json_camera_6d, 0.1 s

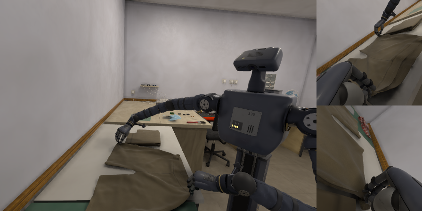R -279 271 1087, -40 91 -2, -25 -14 -96, 0, tips 16 48 121, 24 57 127, 4 52 125, -13 48 122, -27 49 109. L 163 367 653, -28 80 53, 79 50 -34, 0, tips 10 -51 120, 21 -56 126, 4 -59 128, -13 -47 122, -28 -49 109. Base. Camera 532, 6 -98 -20
{"right": {"position": [-0.279, 0.271, 1.087], "rotation": [0.880, 0.381, -0.284, -0.250, -0.136, -0.959], "gripper": 0.000, "thumb": [0.016, 0.048, 0.121], "index": [0.024, 0.057, 0.127], "middle": [0.004, 0.052, 0.125], "ring": [-0.013, 0.048, 0.122], "little": [-0.027, 0.049, 0.109]}, "left": {"position": [0.163, 0.367, 0.653], "rotation": [0.538, -0.322, 0.779, 0.794, 0.502, -0.342], "gripper": 0.000, "thumb": [0.010, -0.051, 0.120], "index": [0.021, -0.056, 0.126], "middle": [0.004, -0.059, 0.128], "ring": [-0.013, -0.047, 0.122], "little": [-0.028, -0.049, 0.109]}, "base": [0.000, 0.000, 0.000]}

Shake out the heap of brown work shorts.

{"right": {"position": [-0.280, 0.274, 1.088], "rotation": [0.880, 0.381, -0.284, -0.250, -0.136, -0.959], "gripper": 0.000, "thumb": [0.020, 0.073, 0.107], "index": [0.019, 0.034, 0.117], "middle": [0.005, 0.043, 0.120], "ring": [-0.013, 0.048, 0.122], "little": [-0.027, 0.049, 0.109]}, "left": {"position": [0.163, 0.367, 0.653], "rotation": [0.538, -0.322, 0.779, 0.795, 0.502, -0.342], "gripper": 0.000, "thumb": [0.020, -0.073, 0.107], "index": [0.020, -0.033, 0.116], "middle": [0.005, -0.043, 0.120], "ring": [-0.013, -0.047, 0.122], "little": [-0.028, -0.049, 0.109]}, "base": [0.000, 0.000, 0.000]}
